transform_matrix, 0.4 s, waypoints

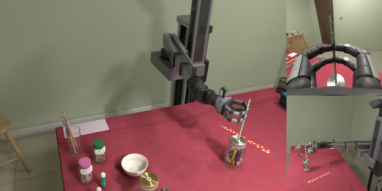R 149 957 1020, -37 93 -3, 93 37 -3, 1, tips 18 -10 130, 18 7 130, -18 9 130, -18 -9 130. Camera 901 1666 1648, -31 -81 -50, -94 35 3
matrix: 0.017 0.928 -0.371 0.149 0.043 0.370 0.928 0.957 0.999 -0.032 -0.034 1.020; gripper: 0.001; thumb: 0.018 -0.010 0.130; index: 0.018 0.007 0.130; middle: -0.018 0.009 0.130; ring: -0.018 -0.009 0.130

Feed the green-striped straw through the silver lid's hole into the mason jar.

matrix: 0.018 0.928 -0.371 0.149 0.041 0.370 0.928 0.957 0.999 -0.032 -0.031 0.971; gripper: 0.000; thumb: 0.018 -0.007 0.128; index: 0.018 0.003 0.129; middle: -0.018 0.002 0.126; ring: -0.018 -0.001 0.126
